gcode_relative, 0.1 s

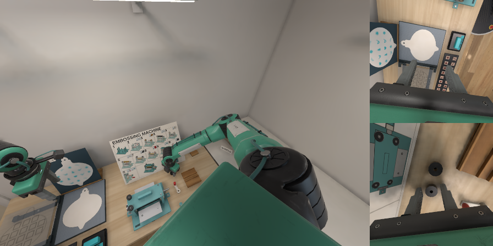R 494 -296 15, 0 -1 -100, -98 -21 0, 37. L 608 157 333, 0 0 -100, -95 31 0, 59. Base. Camera 118 -59 844, 54 -52 -66, -69 -73 0

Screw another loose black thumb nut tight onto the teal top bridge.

T1 G91 G1 X0.0 Y0.0 Z0.0 A0.0 B0.0 C0.0 S0.0
